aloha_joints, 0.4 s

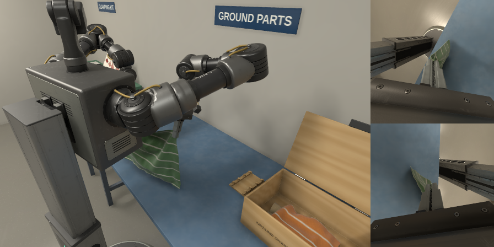R joints 108 31 -102 138 -69 32 109, 294 -189 302, -41 0 -91, -91 0 41, 2. L joints 110 29 -112 137 -62 27 107, 294 188 274, -41 0 -91, 91 0 -41, 2. Torso joints 878. Base. Camera -294 -711 803, 68 54 -49, 62 -79 -1
[1.925, 0.500, -1.956, 2.388, -1.085, 0.467, 1.870, 0.02, 1.893, 0.546, -1.774, 2.403, -1.211, 0.562, 1.896, 0.02, 0.878, 0.000, 0.000, 0.000]

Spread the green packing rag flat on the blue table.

[1.937, 0.500, -1.951, 2.388, -1.083, 0.484, 1.875, 0.00, 1.905, 0.550, -1.769, 2.403, -1.209, 0.579, 1.898, 0.00, 0.869, 0.000, 0.000, 0.000]
